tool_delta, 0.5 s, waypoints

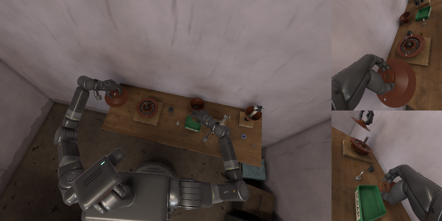R 184 1066 431, -27 90 34, -56 -44 70, 26, tips 15 26 124, 24 67 126, 6 67 125, -10 43 56, -22 41 51. L -332 975 564, 0 100 0, -86 0 -52, 37, tips 15 -20 124, 23 -72 125, 7 -73 125, -10 -43 56, -22 -42 51. Base. Camera 1988, -1 91 42, 100 1 0

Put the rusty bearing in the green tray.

R500489522499500499485t502522493i498487496m500490496r500500500l500500500 L500500499500500500484t501476494i498511498m500512496r500501500l500500500 B500500500
